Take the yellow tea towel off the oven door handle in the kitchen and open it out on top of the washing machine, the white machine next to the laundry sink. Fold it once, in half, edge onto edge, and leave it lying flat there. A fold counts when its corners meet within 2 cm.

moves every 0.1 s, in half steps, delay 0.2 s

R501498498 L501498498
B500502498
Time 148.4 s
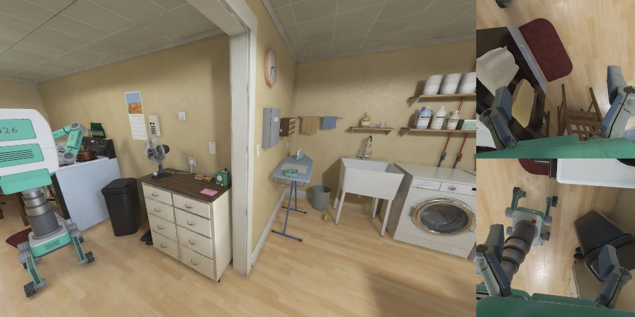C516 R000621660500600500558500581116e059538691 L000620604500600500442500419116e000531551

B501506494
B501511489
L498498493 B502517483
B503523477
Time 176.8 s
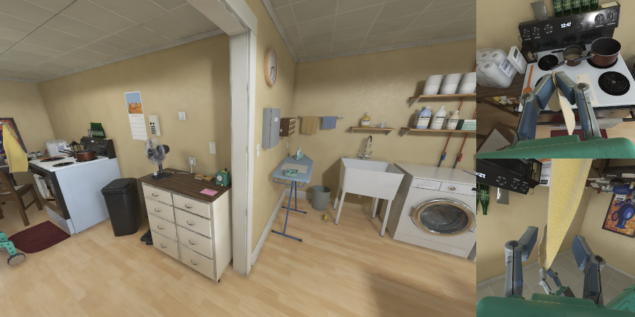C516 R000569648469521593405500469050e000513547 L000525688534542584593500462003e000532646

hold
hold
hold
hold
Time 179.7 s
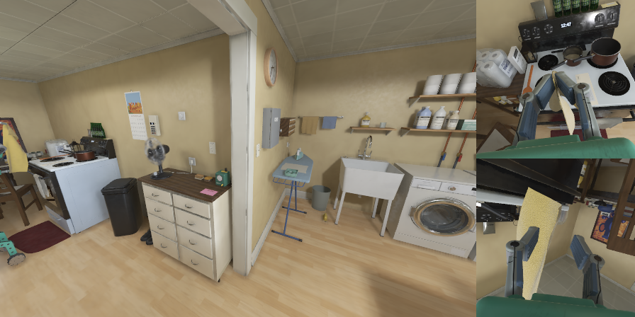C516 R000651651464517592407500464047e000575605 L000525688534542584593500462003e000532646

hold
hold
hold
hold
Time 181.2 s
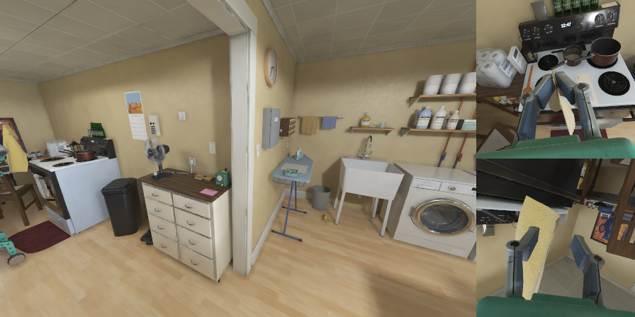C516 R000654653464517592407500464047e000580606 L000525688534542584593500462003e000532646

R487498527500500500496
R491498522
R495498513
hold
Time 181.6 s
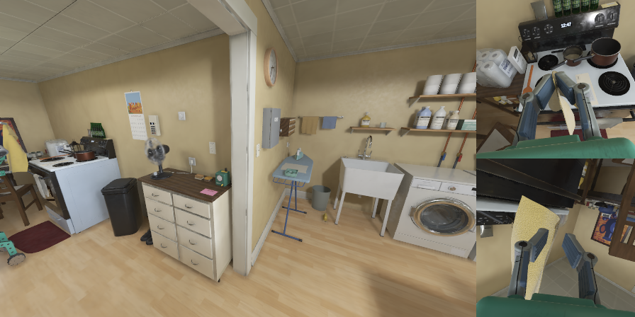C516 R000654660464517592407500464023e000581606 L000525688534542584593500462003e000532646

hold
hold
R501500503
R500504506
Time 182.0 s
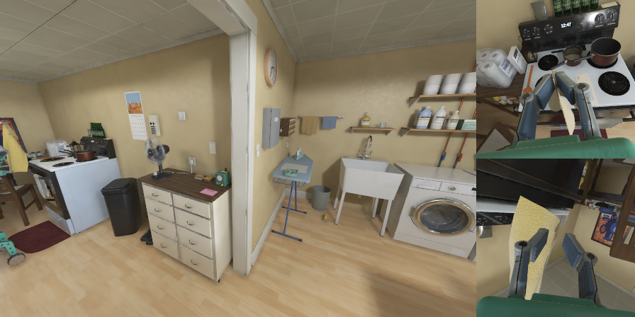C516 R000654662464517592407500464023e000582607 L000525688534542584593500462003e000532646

R499506508
R500504506
R501500503
hold
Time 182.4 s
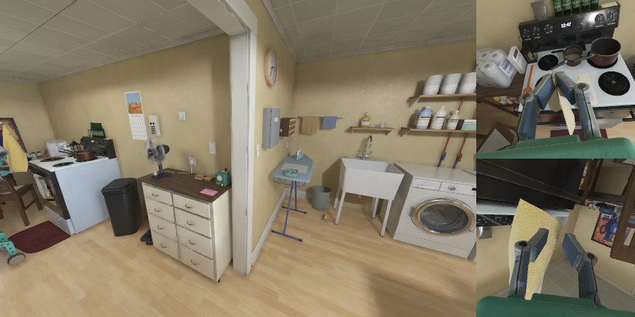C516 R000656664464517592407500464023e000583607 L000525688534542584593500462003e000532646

R501496498
hold
R501496498500500500477
hold
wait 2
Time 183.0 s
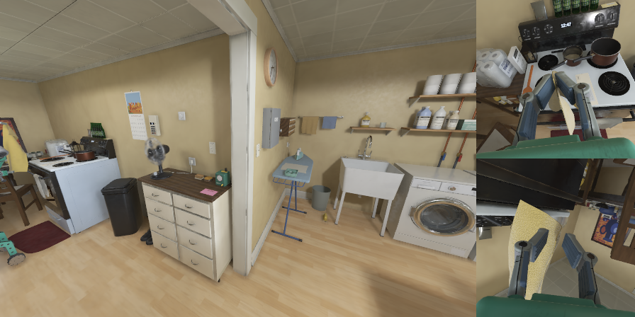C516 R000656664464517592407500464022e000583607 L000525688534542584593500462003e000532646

R501496496
R508494495499498497500 L500502496498496499500
R516488491498498495500 L498510495497494497500
R529482485495498490500e510456491 L495520496494492493500
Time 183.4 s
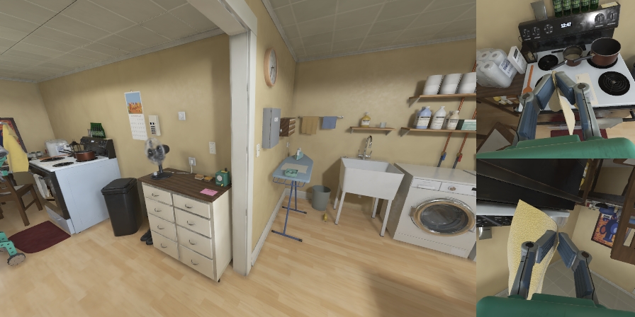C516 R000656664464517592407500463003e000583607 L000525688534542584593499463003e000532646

R541476481490498486500 L492530499488488491500
R553468478488496481500 L488540498485484488500
R566464472487496478500 L486550497484482485500e494520515
R572460469486496475500 L485554499482480485500e495524519
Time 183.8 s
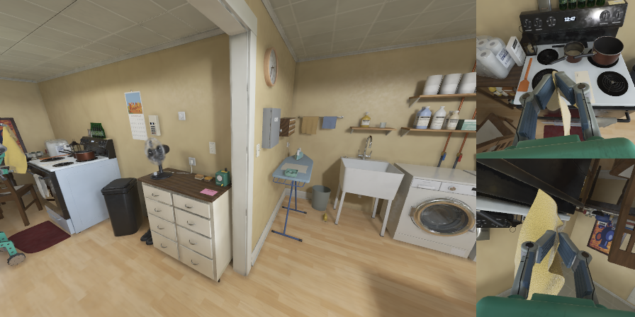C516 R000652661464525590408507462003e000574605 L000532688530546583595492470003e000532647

R573460470486494475500 L485556501480478484500
R573458470485494473500e518404442 L484556498479478481500
R574458468485494473500e507402436 L484558496479478481500
R574458468485494473500e502408432 L484558498481478482500
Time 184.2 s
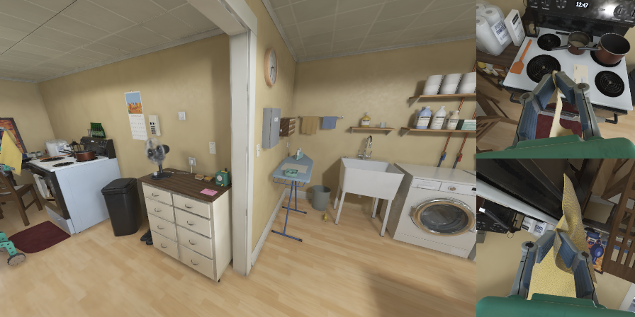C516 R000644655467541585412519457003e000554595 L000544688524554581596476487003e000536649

R576458469484496475500e501418430 L484558498481478482500
R575460471484496475500e495426428 L485554501480478484500
R575460473484494475500e491432428 L487556501480478484500
R575462477483494477500 L489554502480478486500
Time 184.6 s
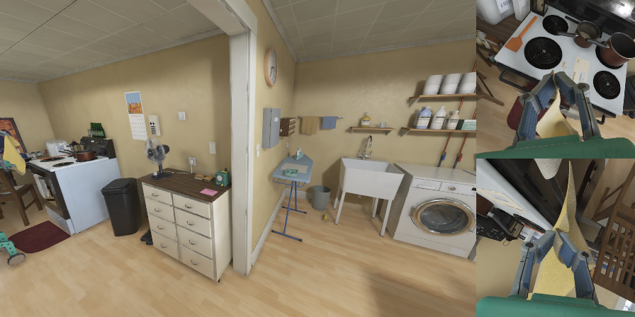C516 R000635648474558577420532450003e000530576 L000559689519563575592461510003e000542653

R574462481481494478500 L490550503477480487500
R573464487480492480500 L493548506476480489500
R574466492480492480500 L495548509476478489500e508526518
R573470494479492481500 L496548511476478491500e510528519
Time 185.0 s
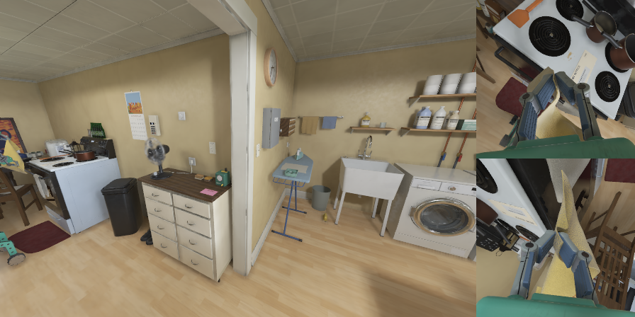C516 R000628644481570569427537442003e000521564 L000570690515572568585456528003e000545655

R572470495477492483500 L496546511475478493500e511524517
R572468495477492483500 L498544510475478493500e511522517
R570468495477492483500 L498544510476478491500
R570468495479492483500 L498546512478478491500
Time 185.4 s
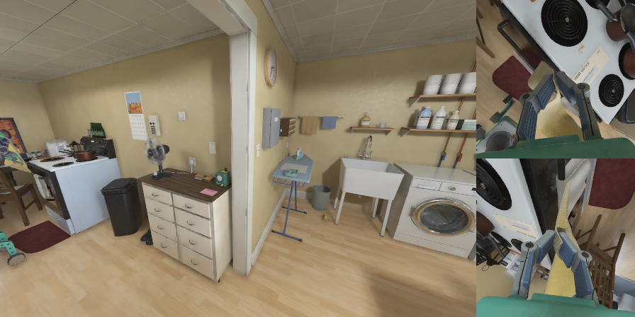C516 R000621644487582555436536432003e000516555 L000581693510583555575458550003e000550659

R570470495479490483500 L496546511477478493500
R570470495477492483500e503506508 L498544510475478493500
R570470495477492483500 L498544510476478491500
R570470495479492483500 L496544509478480491500
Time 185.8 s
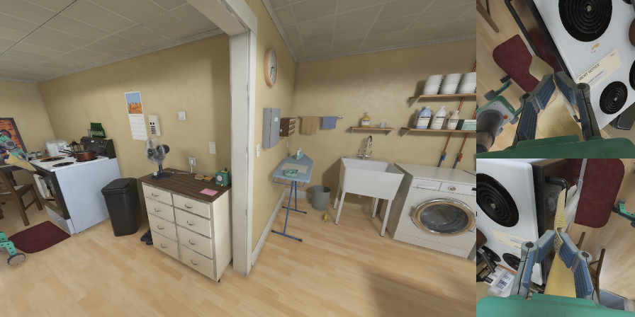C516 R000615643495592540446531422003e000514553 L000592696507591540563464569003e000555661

R566470495480492484500 L496540509478480491500e505532515
R555474495483494487500 L497532507481484495500
R544480496485494488500 L498526506484486496500
R532486495490496492500 L499518502489490496500
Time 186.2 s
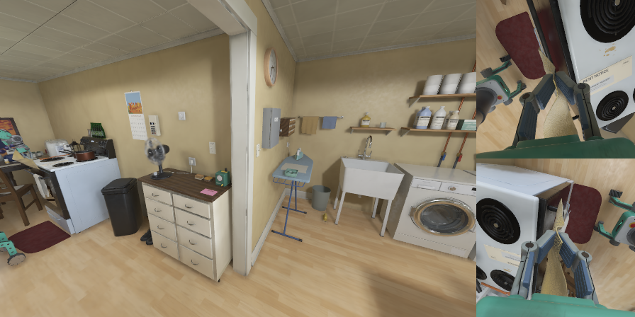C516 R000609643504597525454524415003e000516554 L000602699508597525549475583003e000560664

R520490497494498493500 L500510500493494497500
R510492497
R501496496 L501498498
hold
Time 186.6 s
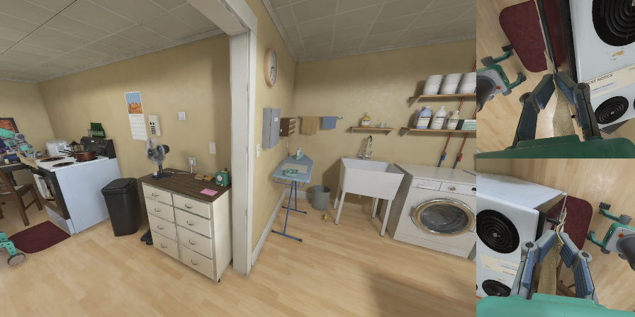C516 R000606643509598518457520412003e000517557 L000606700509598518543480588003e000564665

hold
hold
hold
hold
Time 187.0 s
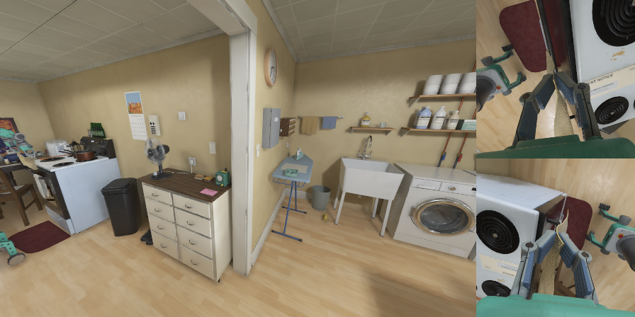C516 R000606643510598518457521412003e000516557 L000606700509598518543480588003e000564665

B500499500
B501497500
B501493500
B502489500
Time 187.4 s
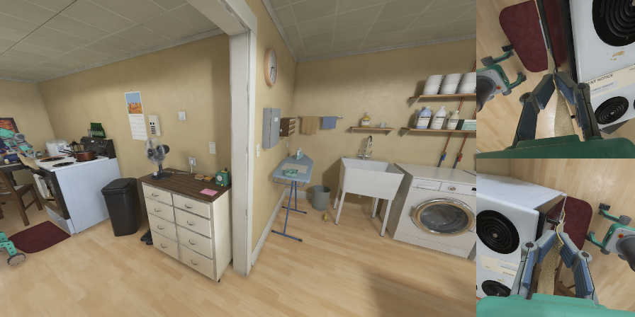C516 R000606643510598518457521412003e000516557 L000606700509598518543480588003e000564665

B503485500
B503482500
B504479500
B505475500
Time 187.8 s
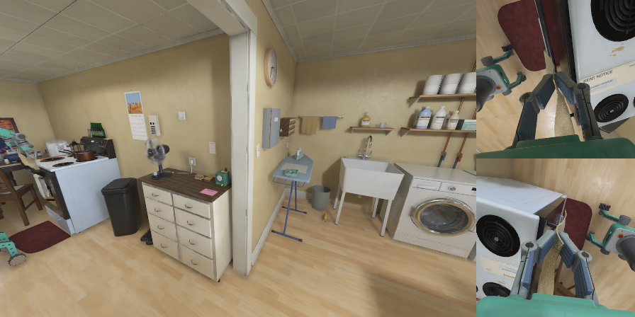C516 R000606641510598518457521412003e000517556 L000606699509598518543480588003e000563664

B505472500
B505469500
B506466500
B507463500
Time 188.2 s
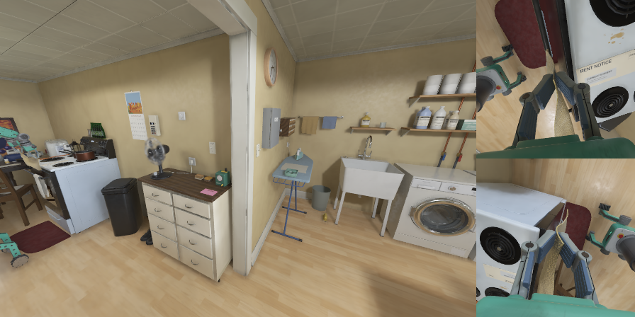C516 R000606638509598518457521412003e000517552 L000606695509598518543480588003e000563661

B508460500
B508457500
B509454500
B509451500
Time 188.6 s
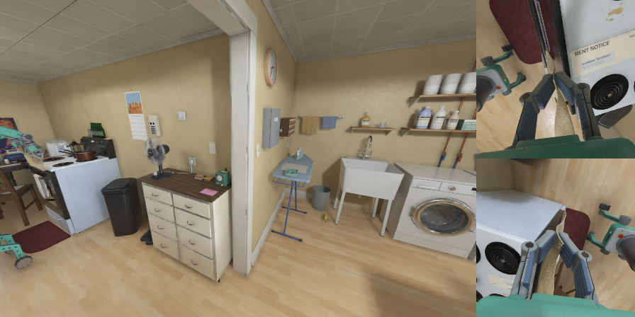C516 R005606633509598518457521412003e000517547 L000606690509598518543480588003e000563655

B509449500
B510446499
B511443499
R503498497 B511441500
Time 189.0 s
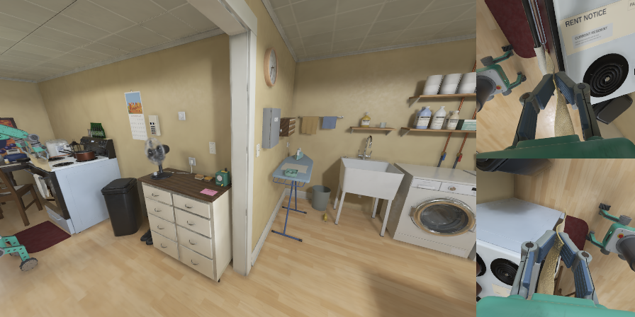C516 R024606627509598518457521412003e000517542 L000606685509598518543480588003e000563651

B511440500
B512438500
B512436500
B512434500
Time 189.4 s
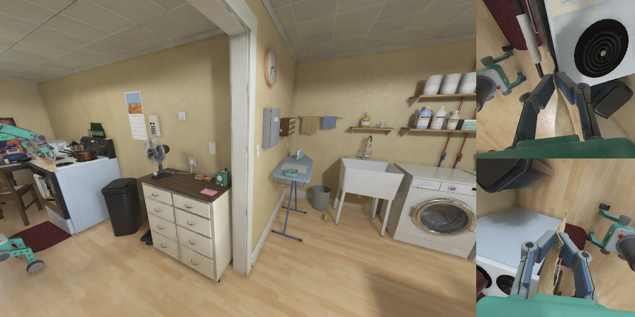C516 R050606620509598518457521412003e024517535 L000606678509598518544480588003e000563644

B512432500
B513430500
B513430500
B513429500
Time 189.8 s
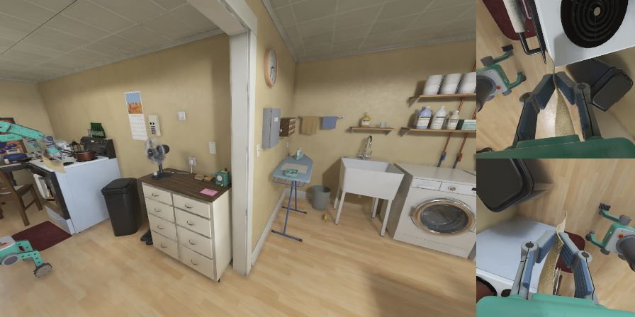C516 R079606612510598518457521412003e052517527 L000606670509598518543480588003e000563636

B513428499
B514427499
B514427500
B513427500
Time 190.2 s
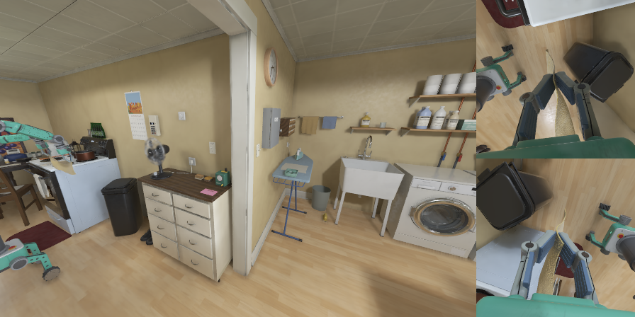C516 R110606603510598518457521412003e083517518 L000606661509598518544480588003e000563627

B513426500
B514426500
B514426500
B514427500
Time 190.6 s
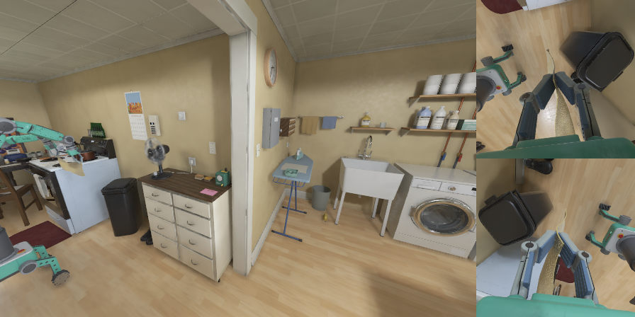C516 R142606594509598518457521412003e115517509 L024606652509598518544480588003e000563618

B514427500
B513428500
B513427500
B513429499
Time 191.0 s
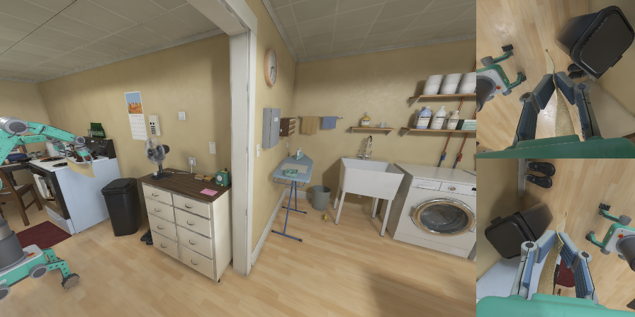C516 R174606585509598518457521412003e147517501 L056606643509598518544480588003e000563610

B513431499
B513432500
B512433500
B512435500
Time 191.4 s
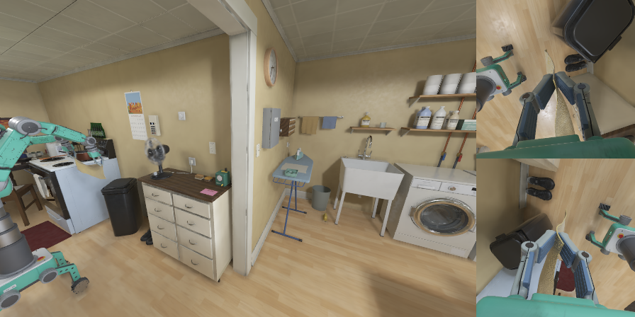C516 R205606576509598518457521412003e178517492 L087606634509598518544480588003e000563601

L500496496 B512437500
B511438500
B511440500
B511443500
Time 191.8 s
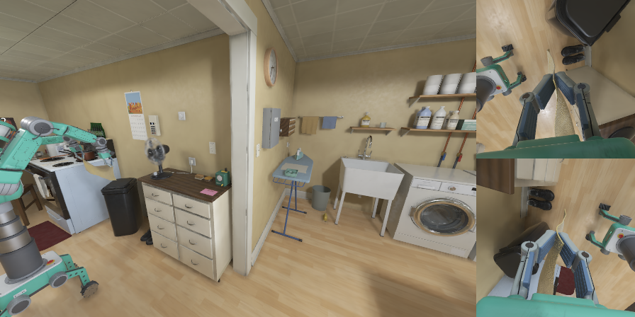C516 R233606568509598518457521412003e206517484 L115606626509598518544480588003e026564593

B510445500
B509447500
B509450500
B509453499
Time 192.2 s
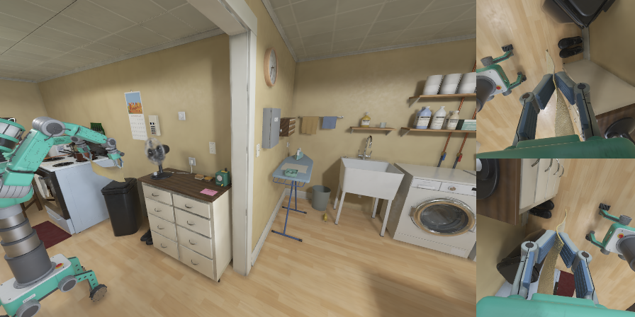C516 R258606561509598518457521412003e231517476 L140606619509598518544480588003e051564586

B509455499
B508458500
B507460500
B507464500
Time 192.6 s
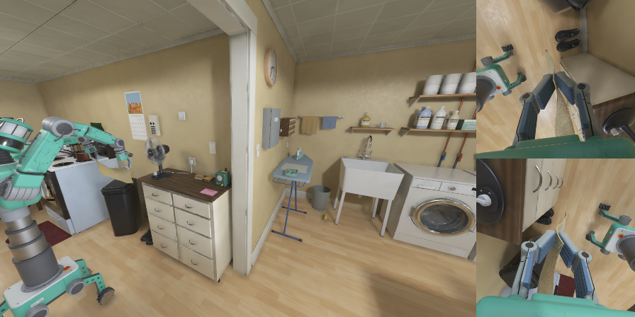C516 R278606555509598518457521412003e252517470 L160606613509598518544480588003e072564580

B506467500
B505471500
B505474500
B505477500
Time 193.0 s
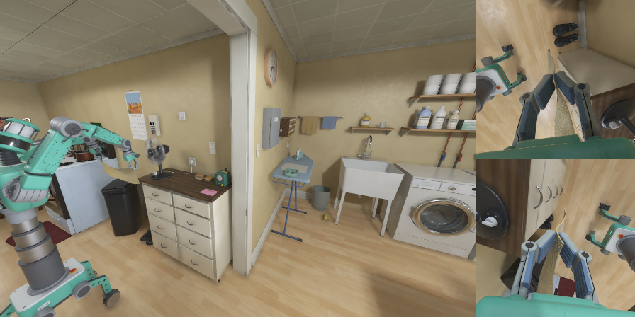C516 R293606551509598518457521412003e268516466 L176606609509598518544480588003e088564575

B504480500
B503484500
B502488500
B501491500
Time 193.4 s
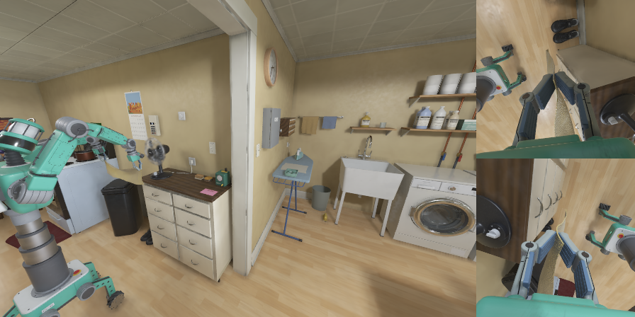C516 R303606548509598518457521412003e278517463 L185606606509598518544480588003e098564573

B501494500
hold
B500497500
B501492500
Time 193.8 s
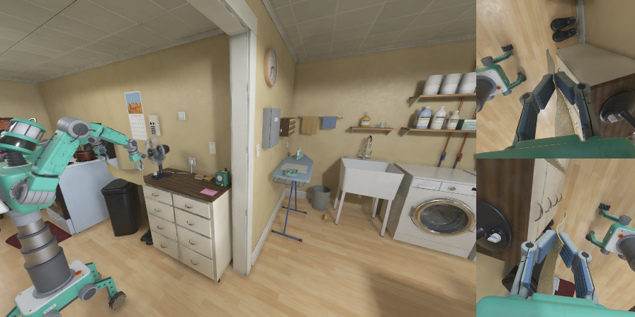C516 R306606547509598518457521412003e283517462 L189606605509598518544480588003e102564571

B502485500
B503479500
B503472500
B504466500
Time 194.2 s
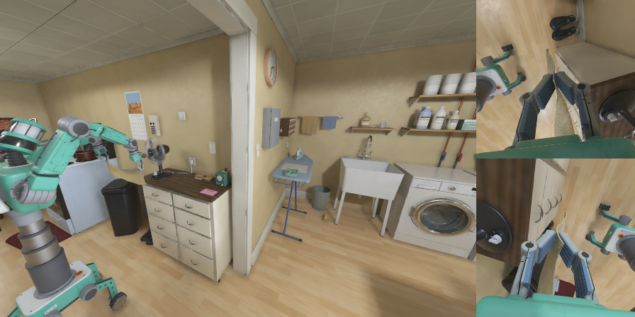C516 R309606547510598518457521412003e285516461 L191607605510598517544480588003e105564570

B504461500
B505457500
B506453499
B507449499
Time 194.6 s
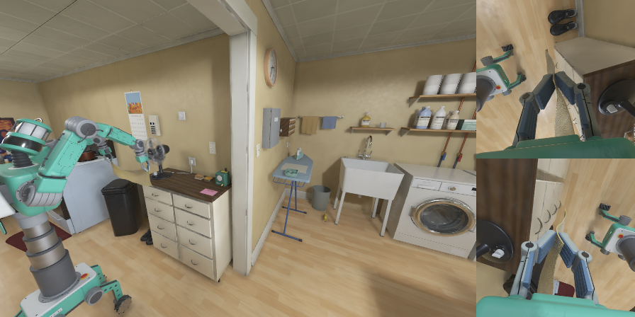C516 R325606540510598518457521412003e300517455 L207606599509598518544480588003e120563565

B507445500
B507440500
B507437500
B508434500
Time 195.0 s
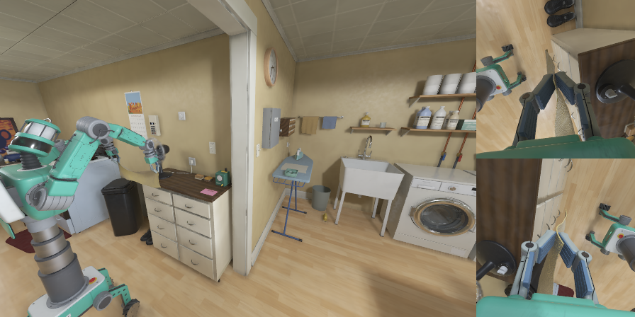C516 R347606533510598518457521412003e321517448 L229606591509598518544480588003e141563558

B508432499
B508430499
B509429500
B509428500
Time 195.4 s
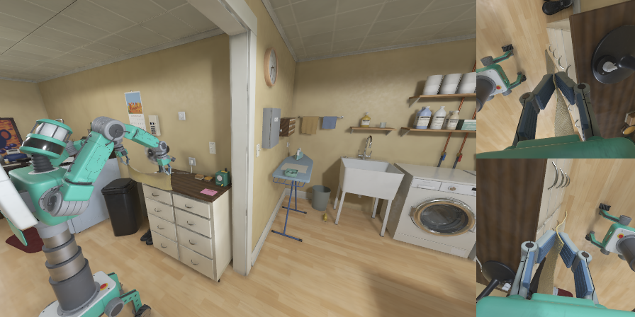C516 R375606522510598518456521412003e349517438 L258606581509598518544480587003e169563548

B509429499
B508429499
B508430500
B508430500
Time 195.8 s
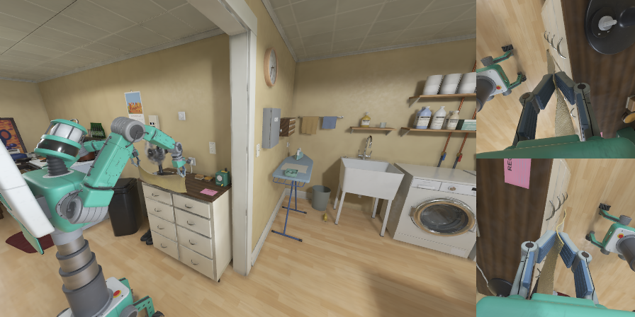C516 R406606511509598518456521412003e378517427 L288606570509598518544480587003e199563538

B508433499
B508435499
B508438500
B507441500
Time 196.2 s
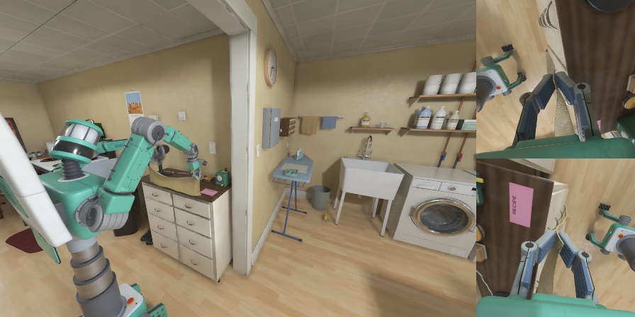C516 R435606501510598518456521413003e407517417 L317606559509598518544480587003e228564527

B506446499
B506450499
B506454500
B505459500
